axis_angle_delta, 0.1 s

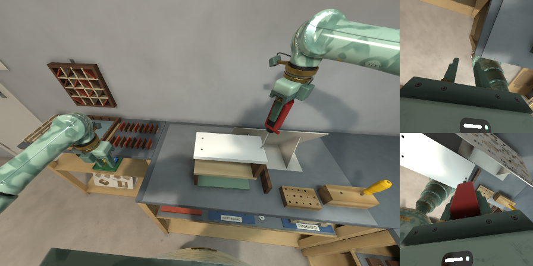R 483 -213 451, 2 -1 -100, 64 -76 2, 42. L 384 404 237, 1 0 -100, 0 -100 0, 36. Base. Head 5 46. Camera 103 7 734, 70 6 -72, 8 -100 0

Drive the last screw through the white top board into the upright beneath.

right position: 0.0 0.2 -1.1; rotation: 0.85 0.38 -0.35 1.4; gripper: 3.2
left position: 0.1 0.0 0.0; rotation: 0.01 1.00 -0.01 0.1
